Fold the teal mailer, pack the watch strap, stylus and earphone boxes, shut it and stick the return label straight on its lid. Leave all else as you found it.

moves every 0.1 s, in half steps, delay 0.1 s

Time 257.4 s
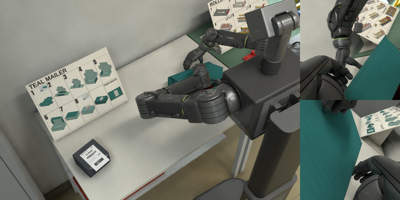C549 R543830588494600497408493461075t512495605i517583605m503583605r489583602l477583588e619766555 L548813554502595532497532405053t513493604i517428605m504428605r489427602l477426592e487767473

Rt501501499 L505526482492500501500t498503501i500492500m500492500r500492500l500493497
L501520480490500501500t498506501i500491500m500492500r500492500
Ri501501500 L498516476490500501500t498506501i501493500
R500494496t501499500i501502500 L494514474490500501500t498504500i500497500
R500470500 L495516478490502501500t498503499
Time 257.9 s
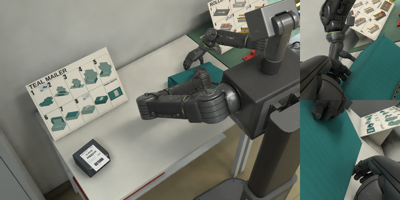C549 R543830588494600496408493461074t513496604i518583605m503583605r489583602l477583588e619766555 L549817551501596526497526404071t511500605i518415605m504417605r489419602l477422590e487768472

R498442504t500499500 L499522480488502499500t501502499i500503501
R497418508t499500500 L503526486486500499500i500505501
R502412506t499505500i499495500m500497500r500498500 L503528488486500499500m500504501
R528424498500502500500t500508500i499493500m500495500r500496500l500498501 L503530490488500501500t501500500i499506501l499497499
R563446486500504498500i499493500m500495500r500496500 L503530492490500501500i499506501m499505500e507500511
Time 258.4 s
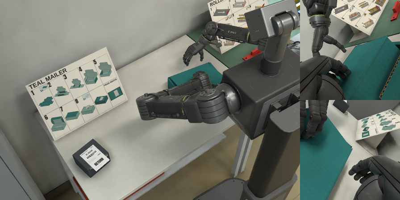C549 R543819590494600497408493461070t513498604i518581605m503581605r489582602l477583588e622763557 L549821548501598520497520402073t512502604i518417605m504416605r489419602l477421590e487768472

R590462478500504498500t500507500i500493500m500495500r500496500 L502530494492500501500m499506500
R600472475500506498500t500507500i500493500m500495500r500496500l500498501 L504528496492500499500
R578482479t500507500i500493500m500495500r500496500l500498501 L502520496
R545490485t500506500i500494500m500495500r500496500l500497501 L500508496m501505501
Rt500505500i500494500m500495500r500495500l500496502 L493484487504500500500i500499500
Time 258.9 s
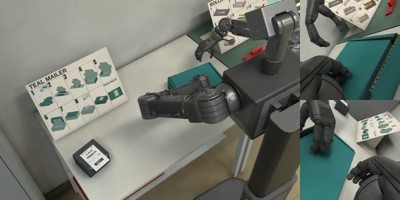C549 R558812586495600498407494464048t513510604i518569605m503572605r489575602l477579590e643760559 L549825548501599515497515401070t512502604i517421606m502418605r489419602l476419589e488768473

Ri500495500m500495500r500495500 L485462479510500501500i501498500
Rt500504500i500496500m500495500r500495500l500493501 L480440473516500499500
Ri500496500m500495500r500495500l500493501 L480430471516500499500m500498500
Rt500503500i500496500m500495500r500495500l500494500 L486444475514500499500m500497499e474480476
Rt500503500i500496500m500495500r500495500l500495500 L491466485m500497499e483484489
